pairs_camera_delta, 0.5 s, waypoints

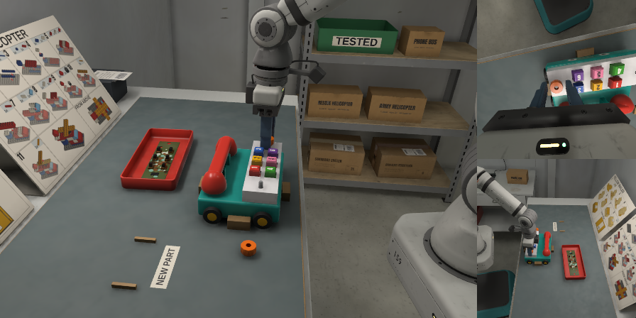R 59 -42 824, -1 87 49, -22 48 -85, 36. Camera 464, 2 -87 -49

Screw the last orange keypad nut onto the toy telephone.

position x=-1 y=-23 z=-22 rotation rx=+0.2 ry=-11.3 rz=-6.5
